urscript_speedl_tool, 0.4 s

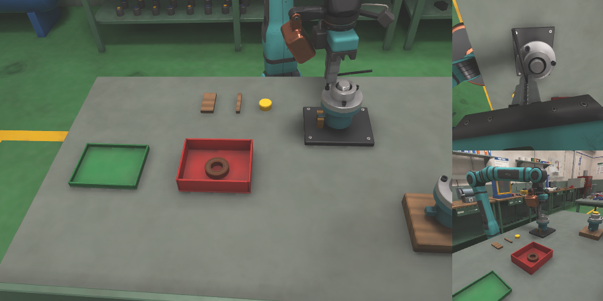R 184 526 699, 0 100 0, 10 0 -100, 4. Camera 662, -5 73 68, 100 7 0

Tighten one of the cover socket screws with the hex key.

speedl(in_tool([-0.004, 0.007, 0.000, 0.00, 0.00, 2.07]), a=5)
rq_move(254)
